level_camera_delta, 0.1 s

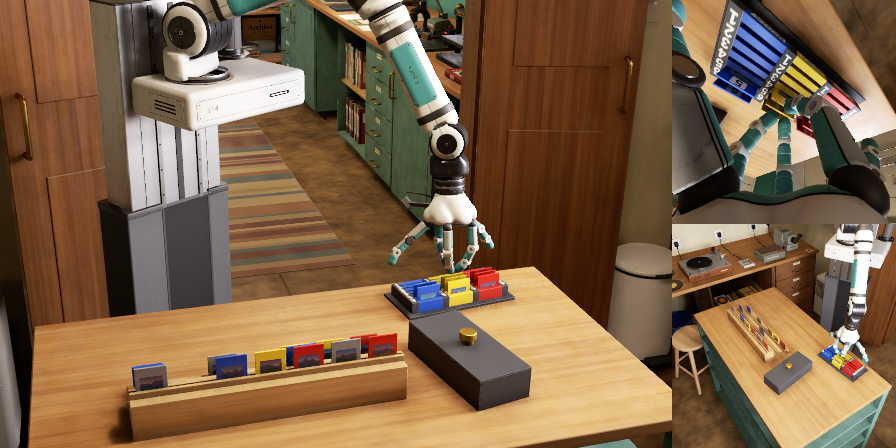R 233 778 1696, 5 99 -13, 100 -4 8, 152, tips 0 -119 127, 13 -4 146, 69 95 129, -9 13 147, -15 -5 147. Base. Camera 858, 0 38 93, 100 0 0

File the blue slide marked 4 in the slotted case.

R474486483501501501501t500500500i500500500m500500500r500500500l500500500
